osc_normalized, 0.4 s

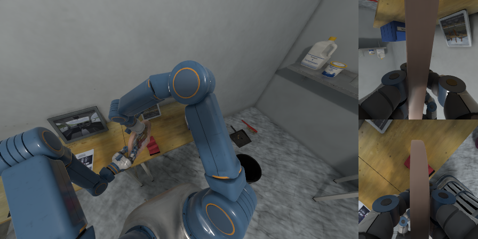R 492 -1 305, 24 -16 -96, -79 -60 -10, 0, tips 0 -12 116, 15 9 120, -15 10 121. L 447 69 211, 57 -81 -17, 82 57 0, 0, tips 0 14 116, 15 -6 119, -15 -10 120. Camera 51 -33 837, 59 -28 -76, -43 -90 0

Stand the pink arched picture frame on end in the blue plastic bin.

[0.000, 0.000, 0.000, 0.000, 0.000, 0.000, 0.99, 0.000, 0.000, 0.000, 0.000, 0.000, 0.000, 0.000, 0.000, 0.000, 0.002, -0.003, -0.003, 0.008, -0.001, 0.030, 0.75, 0.000, 0.169, 0.070, 0.004, -0.190, 0.044, 0.000, -0.183, 0.046]
